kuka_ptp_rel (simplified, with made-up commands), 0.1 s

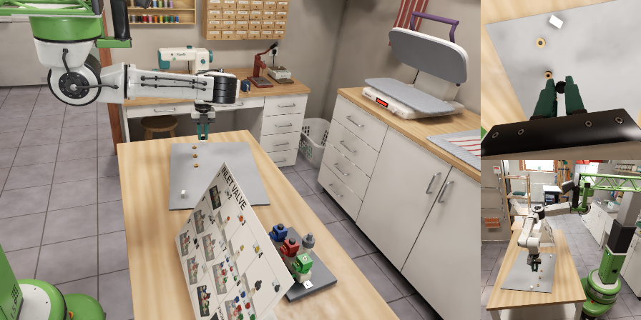R joints 1 83 -107 81 -95 72 -2, 713 346 104, 0 0 -100, 100 -10 0, 18. Torso joints 564. Base. Camera 466 -865 769, 28 80 -53, 95 -29 7

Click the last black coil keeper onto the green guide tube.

PTP_REL {A1 3.50, A2 0.45, A3 -0.53, A4 2.49, A5 -0.18, A6 -0.29, A7 1.63}
GRIP(0.2)
